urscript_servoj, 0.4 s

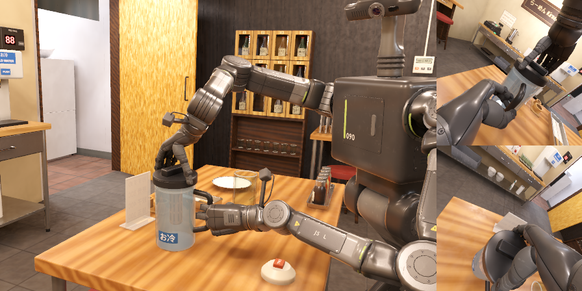R joints 109 19 -113 85 -103 94 -56, 559 -146 200, -3 2 -100, 49 -87 -3, 96, tips 17 -18 121, 21 111 121, 3 112 122, -14 109 121, -28 104 103. L joints 34 25 -61 103 5 -23 113, 468 -94 115, 6 -95 -30, -100 -6 0, 8, tips 16 -36 123, 25 -59 125, 6 -61 125, -10 -43 56, -22 -42 51. Torso joints 250. Base. Camera 740 802 483, -30 -93 -20, -95 30 4
servoj([1.9034, 0.3324, -1.9754, 1.4832, -1.7994, 1.6331, -0.9695]) # right
rq_move(0) # right
set_thumb([0.017, -0.018, 0.121]) # right
set_index([0.021, 0.111, 0.121]) # right
set_middle([0.003, 0.112, 0.122]) # right
set_ring([-0.014, 0.109, 0.121]) # right
set_little([-0.028, 0.104, 0.103]) # right
servoj([0.5948, 0.4382, -1.0648, 1.7936, 0.0929, -0.3976, 1.9638]) # left
rq_move(233) # left
set_thumb([0.016, -0.036, 0.123]) # left
set_index([0.025, -0.059, 0.125]) # left
set_middle([0.006, -0.061, 0.125]) # left
set_ring([-0.010, -0.043, 0.056]) # left
set_little([-0.022, -0.042, 0.051]) # left
set_torso([0.250])
set_base([0.000, 0.000, 0.0000])

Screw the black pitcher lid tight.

servoj([1.9019, 0.3329, -1.9782, 1.4910, -1.8125, 1.6200, -0.9744]) # right
set_thumb([0.021, 0.002, 0.124]) # right
set_index([0.019, 0.094, 0.126]) # right
set_middle([0.003, 0.100, 0.125]) # right
set_ring([-0.012, 0.101, 0.123]) # right
servoj([0.5848, 0.4219, -1.0636, 1.7900, 0.0817, -0.4030, 1.9615]) # left
rq_move(255) # left
set_thumb([0.017, -0.036, 0.123]) # left
